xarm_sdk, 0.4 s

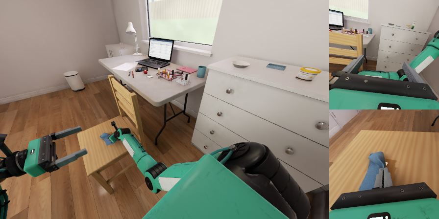R 824 -85 467, 74 33 -58, 40 -91 0, 2. L 495 23 852, -3 -100 -8, -100 3 -2, 110. Camera 120 -54 1178, 60 -50 -62, -64 -77 0
right.set_servo_cartesian([823.9, -85.3, 467.3, -179.9, -54.5, 23.8])
right.set_gripper_position(17)
left.set_servo_cartesian([495.5, 23.2, 852.1, -168.7, -85.4, -103.2])
left.set_gripper_position(850)

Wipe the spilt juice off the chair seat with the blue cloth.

right.set_servo_cartesian([848.6, -80.2, 465.8, -179.9, -54.5, 22.5])
right.set_gripper_position(2)
left.set_servo_cartesian([495.8, 23.2, 851.9, -168.3, -85.4, -103.6])
